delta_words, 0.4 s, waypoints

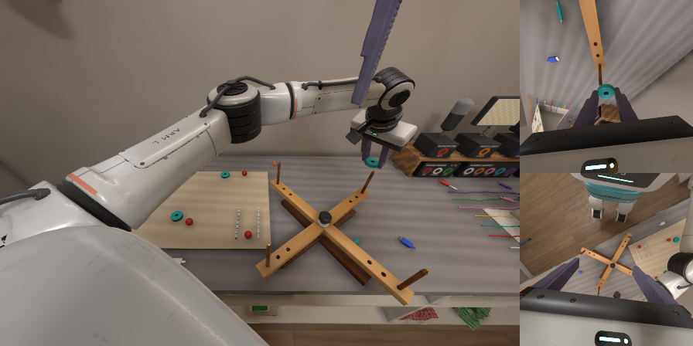R 170 54 165, 0 100 0, -81 0 58, 128. L 354 317 440, 40 87 29, -59 0 81, 38. Base. Head 36 40. Camera 528, 0 64 77, 100 0 0

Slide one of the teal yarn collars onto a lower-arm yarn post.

R right 0 tipaway 0 L right 20 up 1 near 7 tipaway 0 close 37 B500500500
